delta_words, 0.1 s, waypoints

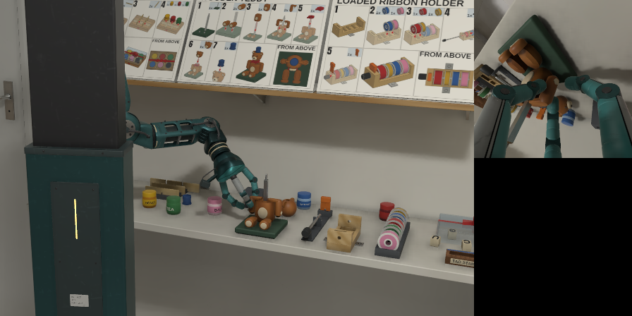R 47 570 1749, 53 85 -2, -7 7 99, 28, tips 0 -20 153, 25 14 152, -16 9 153. Base. Camera 641, 1 24 97, 100 -2 0

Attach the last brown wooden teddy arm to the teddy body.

R up 1 tipaway 0 open 2t500499500i502501500m499501500 B499500500
